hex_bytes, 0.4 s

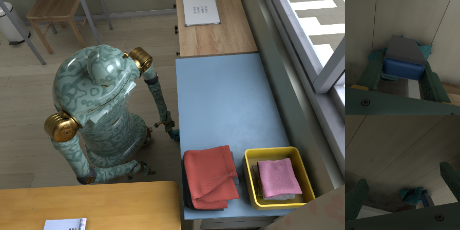R -260 1500 567, 26 91 31, -83 5 55, 105. L -108 1555 882, 12 99 0, -3 0 100, 49. Base. Camera 1695, -5 83 55, 100 6 0

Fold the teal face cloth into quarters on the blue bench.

8008008008008008000C96FE9F478D7707847F7A4A800800800
